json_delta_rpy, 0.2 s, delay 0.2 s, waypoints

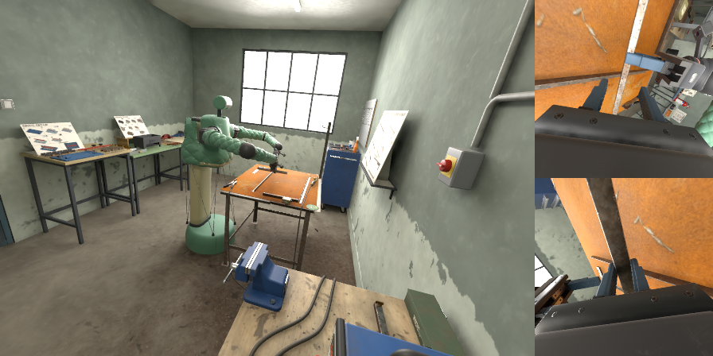R 621 112 123, 0 71 -71, 0 -71 -71, 25. L 580 170 173, 1 -71 -71, 1 -71 71, 55. Base. Camera 1075 -1924 736, -24 92 -32, 96 28 9

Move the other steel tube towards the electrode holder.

{"right": {"position": {"x": -0.5, "y": -0.9, "z": 0.4}, "rotation": {"roll": -0.2, "pitch": -0.1, "yaw": 0.6}, "grip": 0.00}, "left": {"position": {"x": -0.1, "y": -7.0, "z": -7.5}}, "base": {"forward": 0.3, "left": -0.2, "turn_left": 0.0}}
